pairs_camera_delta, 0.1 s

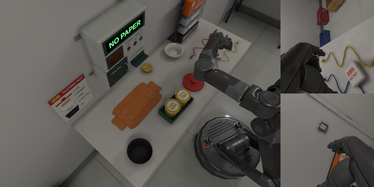R 639 -565 903, -95 -28 15, 31 -72 63, 96, tips 15 -12 123, 21 106 124, 4 106 125, -13 107 122, -28 104 102. L 588 -322 1359, 9 -5 100, -99 -13 8, 72, tips 15 12 123, 15 -105 124, 6 -43 74, -10 -40 66, -22 -39 60. Base. Camera 1124, 0 -50 -87

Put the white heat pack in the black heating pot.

R: position x=+0 y=+0 z=+0 | L: position x=+1 y=+3 z=+11 rotation rx=-0.1 ry=-0.3 rz=-0.4 grip=-4 thumb thumb_x=+0 thumb_y=-3 thumb_z=+1 index index_x=+0 index_y=+8 index_z=+2 middle middle_x=+0 middle_y=+0 middle_z=+0 ring ring_x=+0 ring_y=+0 ring_z=+0 little little_x=+0 little_y=+0 little_z=+0 | base forward=+0 left=+0 turn_left=+0.0
